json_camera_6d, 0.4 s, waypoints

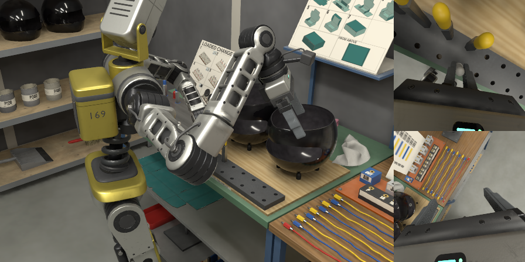R 232 -24 1040, 50 80 32, -19 46 -87, 110. L 60 104 1717, 21 73 65, 78 28 -56, 17. Base. Camera 954, -2 -88 -47
{"right": {"position": [0.232, -0.024, 1.040], "rotation": [0.844, -0.375, -0.382, -0.187, 0.462, -0.867], "gripper": 0.110}, "left": {"position": [0.060, 0.104, 1.717], "rotation": [0.587, -0.628, 0.511, 0.783, 0.278, -0.557], "gripper": 0.017}, "base": [0.000, 0.000, 0.000]}

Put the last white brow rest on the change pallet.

{"right": {"position": [0.232, -0.024, 1.040], "rotation": [0.844, -0.375, -0.382, -0.187, 0.462, -0.867], "gripper": 0.110}, "left": {"position": [0.038, 0.040, 1.722], "rotation": [0.600, -0.575, 0.556, 0.782, 0.276, -0.558], "gripper": 0.000}, "base": [0.000, 0.000, 0.000]}
